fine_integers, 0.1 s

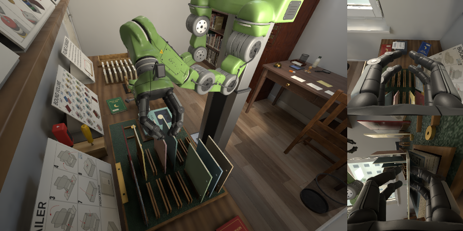R 492 17 90, -1 98 -18, 0 -18 -98, 16, tips 19 -15 146, 18 17 146, -18 18 146, -18 -14 146. L 556 482 416, 0 77 -64, 100 0 0, 13, tips 18 15 147, 18 -14 147, -18 -15 146, -18 15 147. Base. Camera 655 717 695, -33 -67 -66, -91 40 5
49182,1689,9037,-17539,-44,110,1613,1876,-1468,14618,1842,1745,14629,-1842,1754,14641,-1842,-1435,14633,55562,48207,41556,-17047,-16946,-7952,1341,1842,1492,14688,1842,-1449,14673,-1842,-1504,14638,-1842,1535,14670,0,0,0

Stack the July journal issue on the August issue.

49188,679,9063,-17517,-50,102,1744,1877,-1478,14618,1842,1932,14660,-1842,1927,14708,-1842,-1460,14638,55560,48220,41567,-17047,-16945,-7950,1373,1842,1505,14691,1842,-1481,14684,-1842,-1463,14689,-1842,1502,14711,2,1,-1
